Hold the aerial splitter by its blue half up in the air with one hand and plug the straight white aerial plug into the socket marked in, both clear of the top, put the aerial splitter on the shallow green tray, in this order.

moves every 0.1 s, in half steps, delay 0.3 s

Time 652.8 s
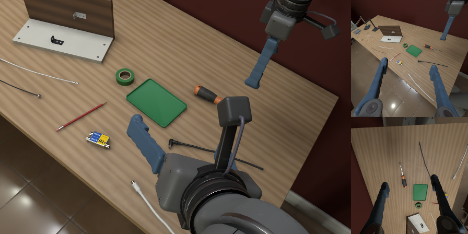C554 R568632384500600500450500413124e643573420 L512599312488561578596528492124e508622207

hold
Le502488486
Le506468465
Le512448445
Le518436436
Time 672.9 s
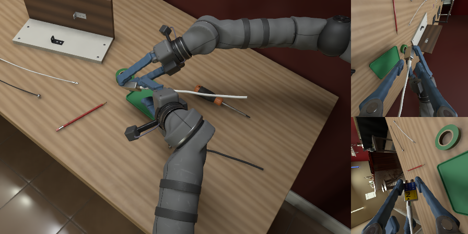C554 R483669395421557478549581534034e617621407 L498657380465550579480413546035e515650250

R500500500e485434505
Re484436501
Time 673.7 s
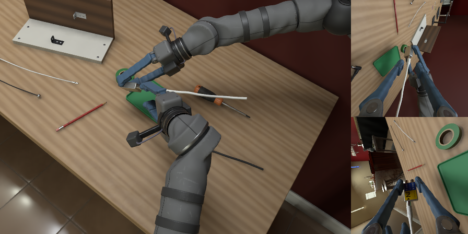C554 R483669395421557478548581534034e614605408 L500654376465550579480414546035e514649246

Re484464489
Re484468489
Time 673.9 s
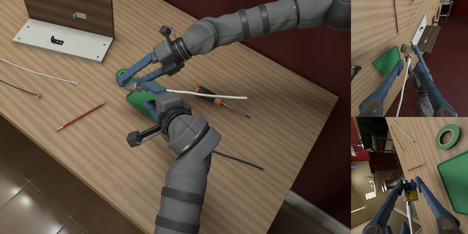C554 R483669395421557478549581534034e612601407 L500654376465550579480414546035e514649246

Re486470487
Re486472487
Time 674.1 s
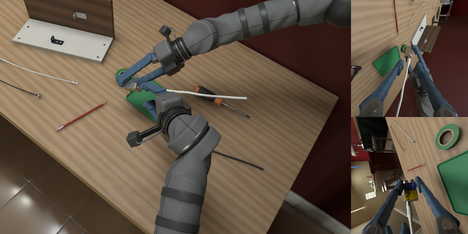C554 R483669395421557478549581534034e611599407 L500654376465550579480414546035e514649246

Re486472487
R500500500e484472485
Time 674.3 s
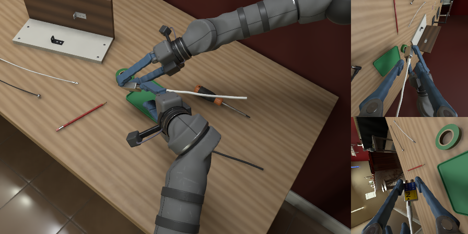C554 R483669395421557478549581534034e610596406 L500654376465550579480414546035e514649246

Re484474485
Re484474485
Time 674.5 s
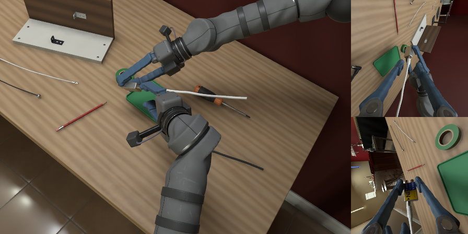C554 R483669395421557478549581534034e609594405 L500654376465550579480414546035e514649246

Re483474483
Re481472480
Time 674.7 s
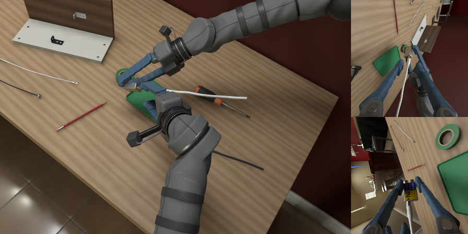C554 R483669395421557478549581534034e608592404 L500654376465550579480414546035e514649246

Re480472478
R502502502504500499500 L502488480
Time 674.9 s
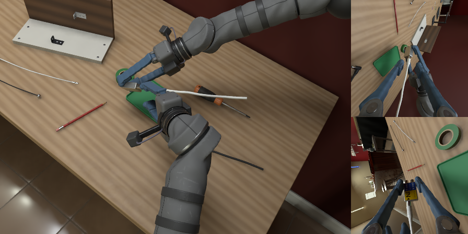C554 R483669395421557478549581534034e607590403 L500654376465550579480414546035e514649246

R505500505510500500500 L504468446
R511504506518496499500 L506448412
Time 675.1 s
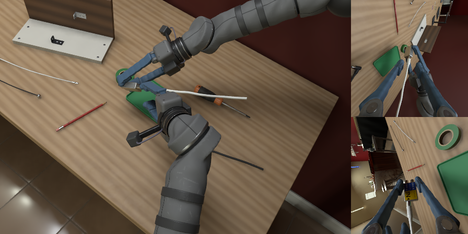C554 R483669395421557478549581534034e605588402 L500654376465550579480414546035e514649246

R517504509525496498500 L507438394
R520504512533494498500 L507438394
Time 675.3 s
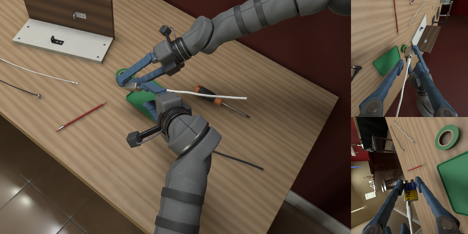C554 R483669395421557478549580535034e604586400 L500653375465550579480413546035e514649245

R524506514539492497500 L506442401
R528508515543490498500 L505450414
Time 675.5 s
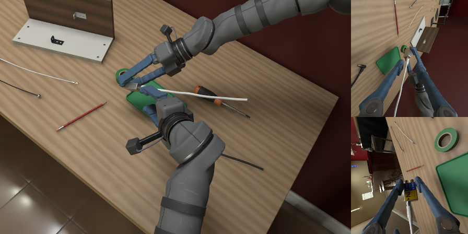C554 R484669396421558481548578539034e604585400 L500649367465550579480413546035e513647240

R529508517547490498500 L503458427
R529508517547490498500 L502464442
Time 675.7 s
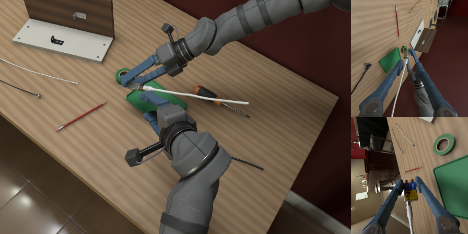C554 R485669397422560485548574546034e605583401 L500644359465550579480413546035e511643232

R530510516547490498500 L502472454
R528516515547490498500 L502480468
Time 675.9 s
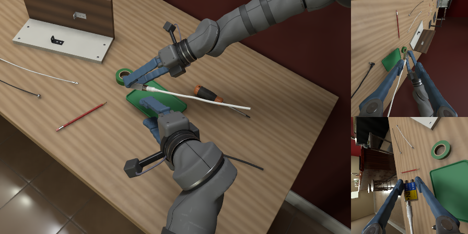C554 R487670398422562490547568556034e606581401 L501640352465550579480413546035e510640226

R529520517547490498500
R527528517547490498500e507510507
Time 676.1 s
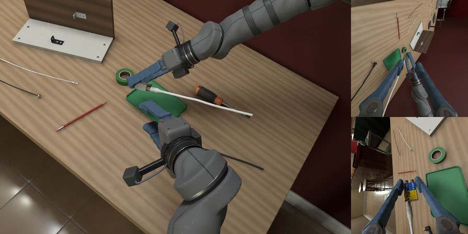C554 R490671399423563496546560566034e607580402 L501637348465550579480413546035e509636221

R527534517547492498500e506520509
R527540517547492498500e506532511
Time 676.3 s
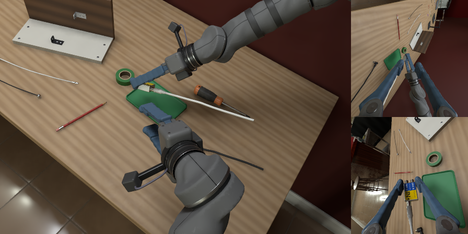C554 R492672401423564502544551574034e608579402 L501636345465550579480413546035e509634217

R528542515547492498500e508540514
R526542515543492498500e509548516
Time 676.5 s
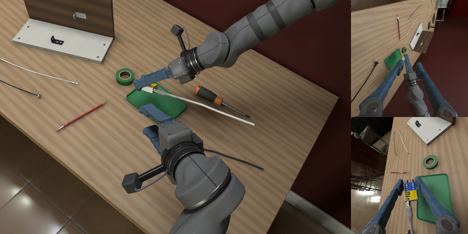C554 R494674402423564508542540581034e608579403 L501636344465550579480413546035e509633216

R524538514541492499500e513552517
R520534512535492498500e513552517
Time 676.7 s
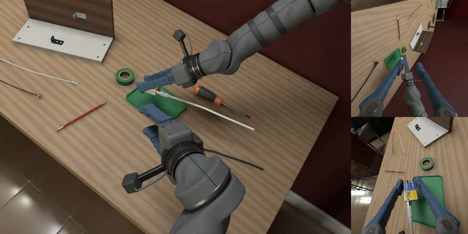C554 R496677403424563514541530587034e609581404 L501636344465550579480414546035e509633216

R519530509529494499500e512548514
R513524508522496500500e512540510
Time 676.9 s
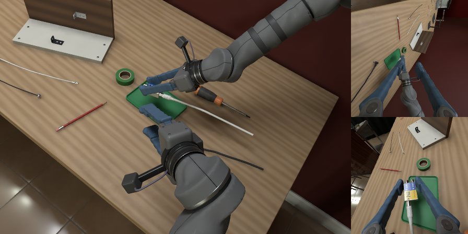C554 R498681404424561520539519590034e609584405 L501636344465550579480414546035e509633216

R511520508518496499500e510534510
R508512503512498500500
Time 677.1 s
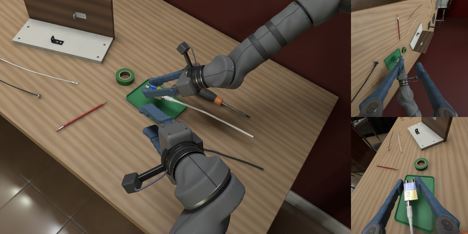C554 R500683405423560524537510593034e610589406 L501636344465550579480414546035e509633216

hold
hold
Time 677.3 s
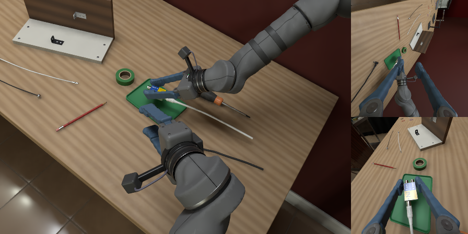C554 R501685406423558527536504593034e611592407 L501636344465550579480414546035e509633216

hold
hold
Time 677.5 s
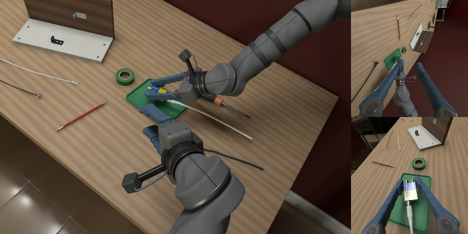C554 R501686406423557528535500594034e612594408 L501636344465550579480414546035e509633216

R500516500500500498500e504520503
R498530498e506538503
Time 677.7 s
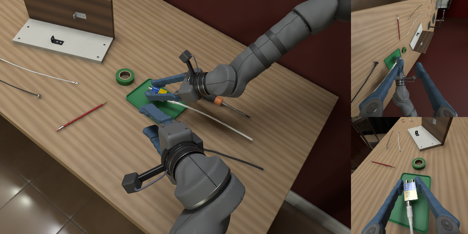C554 R502686406423557529535500594034e612595408 L501636344465550579480414546035e509633216

R499540496499500496500e506550501
R499540496e506548501
R498532498e506542501
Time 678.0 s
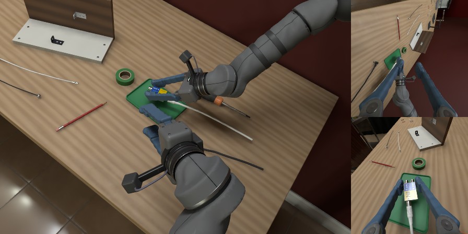C554 R502686406423557529535500594034e612595408 L501636344465550579480414546035e509633216

R500526498e508534501
R500516500e506524501
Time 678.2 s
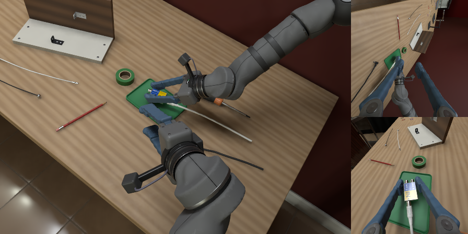C554 R501690406424558529535500594034e613599408 L501636344465550579480414546035e509633216

hold
hold
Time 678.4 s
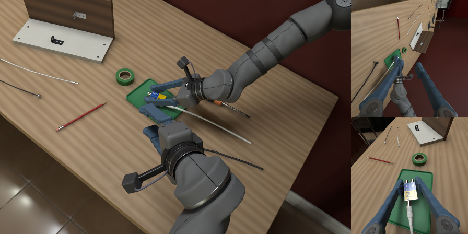C554 R501692406424559529535500594034e613603408 L501636344465550579480414546035e509633216

hold
R500500500500500500520
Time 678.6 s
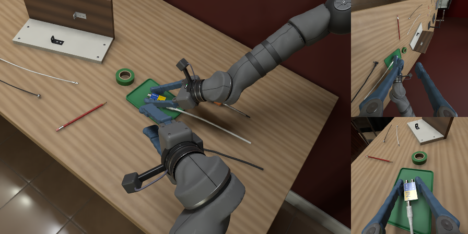C554 R501694406424559529535500594034e614605408 L501636344465550579480414546035e509633216

hold
hold
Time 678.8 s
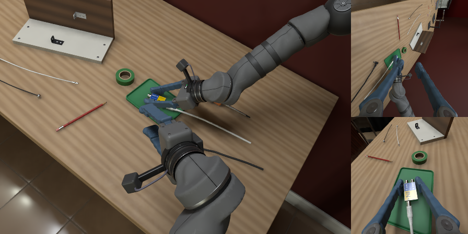C554 R501695405424559528535500594034e614606408 L501636344465550579480414546035e509633216

hold
hold
hold
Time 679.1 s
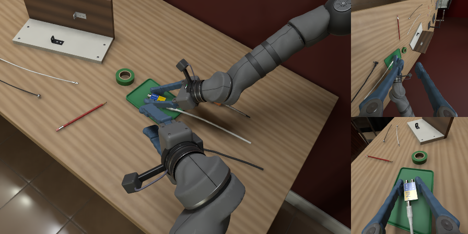C554 R501695405424559528535500594034e614606408 L501636344465550579480414546035e509633216

R500498500
R504484499
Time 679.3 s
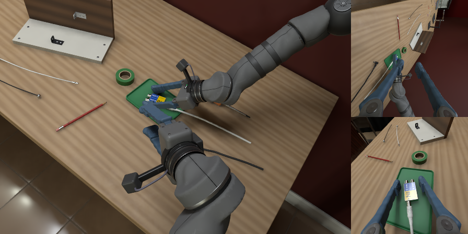C554 R501695406424559529535500594054e614606408 L501636344465550579480414546035e509633216

R509468497
R518446493
R526434490
R533428488
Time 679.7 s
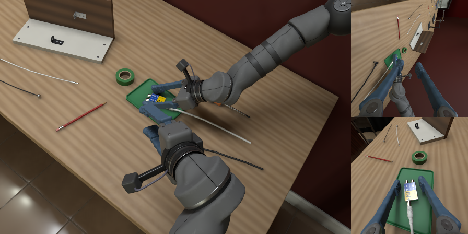C554 R501694405424559529535500594054e614605408 L501636344465550579480414546035e509633216

R537430486
R537438486
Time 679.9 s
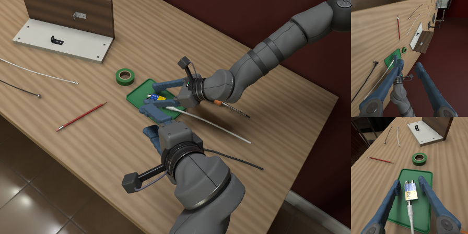C554 R502691405424559529535500594054e615603409 L501636344465550579480414546035e509633216

R533446488
R526456490
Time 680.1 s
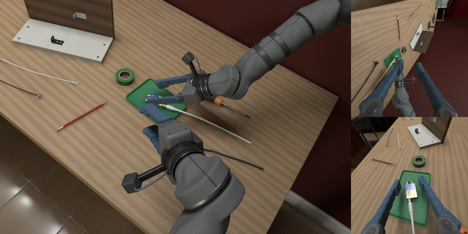C554 R505685404424558529535500594054e617598411 L501636344465550579480413546035e509633216

R519468493
R513480496
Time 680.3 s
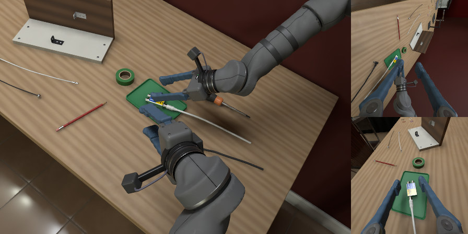C554 R508680403424559529535500594054e620594413 L501636344465550579480413546035e509633216

hold
hold
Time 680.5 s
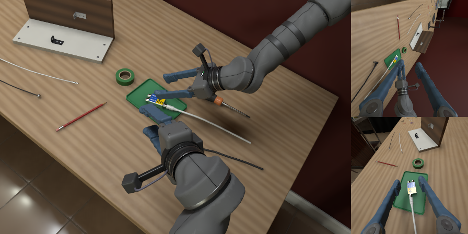C554 R510677402424559529535500594054e622591414 L501636344465550579480413546035e509633216

hold
hold
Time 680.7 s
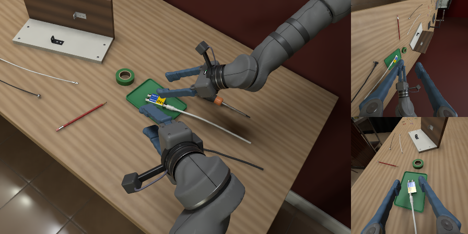C554 R511674402424559529535500594054e623589414 L501636344465550579480414546035e509633216

hold
hold
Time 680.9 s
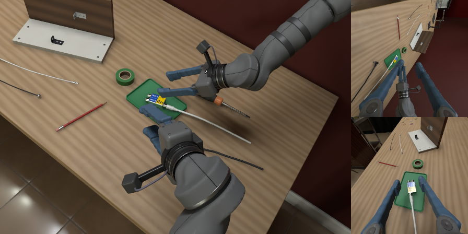C554 R512673402424559529535500594054e623589415 L501636344465550579480414546035e509633216

hold
hold
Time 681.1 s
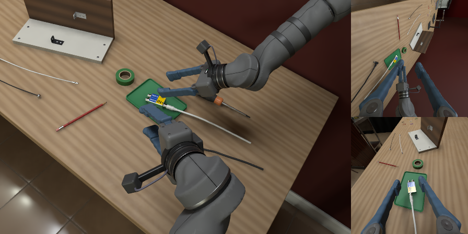C554 R512673402424559529535500594054e623589415 L501636344465550579480414546035e509633216

hold
hold
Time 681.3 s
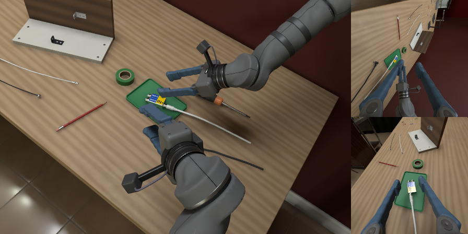C554 R512673402424559529535500594054e623589415 L501636344465550579480414546035e509633216

hold
hold
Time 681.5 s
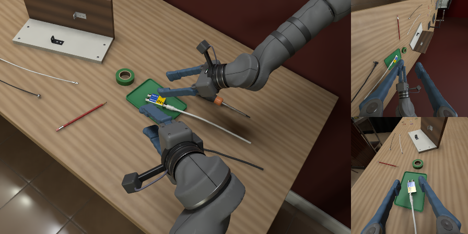C554 R512673402424559529535500594054e623589415 L501636344465550579480414546035e509633216

done
